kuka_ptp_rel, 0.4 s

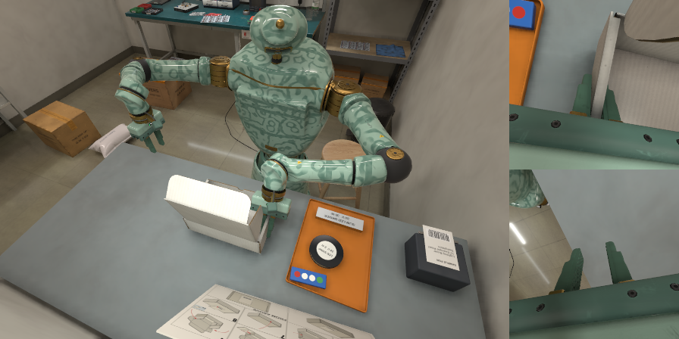R joints 115 64 -85 112 144 -125 5, 484 -313 943, 0 2 -100, 100 -3 0, 33. L joints 108 39 -99 115 87 -95 115, 579 161 843, 49 6 -87, 10 -100 -2, 9. Torso joints 186. Base. Camera 896 297 1534, -58 -30 -75, -44 90 -3

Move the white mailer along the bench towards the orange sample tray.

L: PTP_REL {A1 -0.80, A2 -0.11, A3 -0.23, A4 -0.21, A5 -1.08, A6 0.47, A7 0.03}
L: GRIP(0.0)
